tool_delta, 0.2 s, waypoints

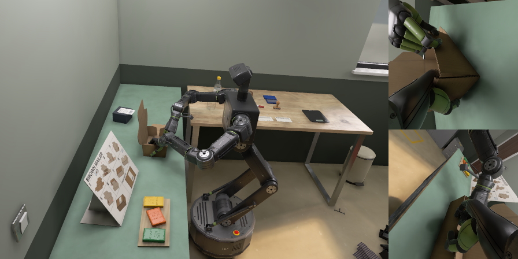R -69 1067 1679, -28 96 -1, -6 -3 -100, 21, tips 16 21 106, 17 72 108, 6 43 73, -10 40 66, -21 39 60. L -168 1107 1568, -56 83 -9, 7 -6 -100, 9, tips 14 -32 124, 21 -55 125, 4 -57 125, -13 -54 122, -27 -54 109. Base. Camera 1130, 5 50 86, 100 -9 0

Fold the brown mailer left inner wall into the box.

R490499511502501500501t500500500i500500500m500500501r500500500l500500500 L502500503500500500499t501498500i500500500m500500500r500502499l500500500 B500500500
